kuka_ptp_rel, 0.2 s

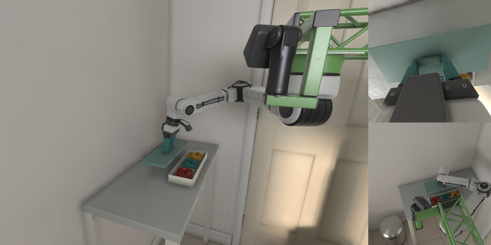R joints 65 93 -101 118 79 -73 56, 835 -125 93, 18 -1 -98, -2 -100 0, 59. Torso joints 352. Camera 509 640 434, 30 -92 -25, -95 -32 4

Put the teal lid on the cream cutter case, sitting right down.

PTP_REL {A1 5.35, A2 0.45, A3 -0.80, A4 8.61, A5 -1.91, A6 -0.17, A7 2.93}
GRIP(53.4)
